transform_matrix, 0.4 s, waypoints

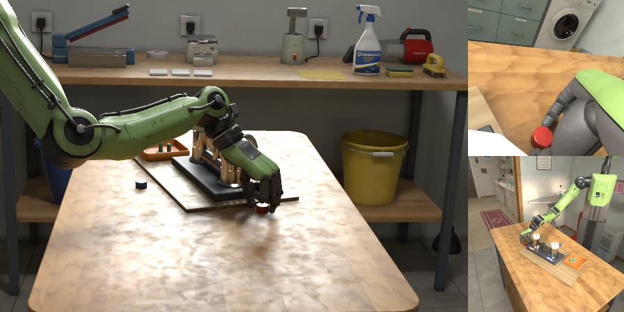R 531 -480 16, 17 4 -99, 24 -97 0, 17, tips 15 25 124, 15 69 125, 6 44 74, -10 40 66. Base. Camera -503 -1512 547, 65 70 -28, 74 -67 4
matrix: 0.956 0.243 0.166 0.531 0.239 -0.970 0.043 -0.480 0.172 -0.002 -0.985 0.016; gripper: 0.017; thumb: 0.015 0.025 0.124; index: 0.015 0.069 0.125; middle: 0.006 0.044 0.074; ring: -0.010 0.040 0.066
base: 0.000 0.000 0.000

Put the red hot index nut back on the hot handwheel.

matrix: 0.956 0.241 0.166 0.530 0.237 -0.971 0.042 -0.481 0.172 -0.001 -0.985 0.016; gripper: 0.009; thumb: 0.015 0.029 0.124; index: 0.015 0.062 0.126; middle: 0.006 0.043 0.074; ring: -0.010 0.040 0.067
